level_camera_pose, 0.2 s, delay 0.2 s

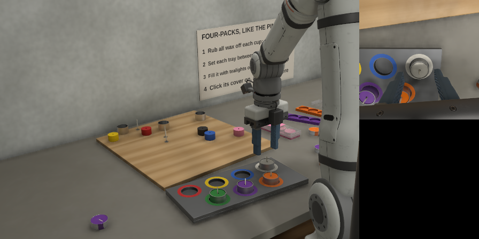R 202 455 988, 0 100 0, 85 0 53, 51. Base. Camera 529, -2 35 94, 100 6 0
R551614497500600500585500553051 B500500500

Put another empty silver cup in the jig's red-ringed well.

R540610509498600504584500554051
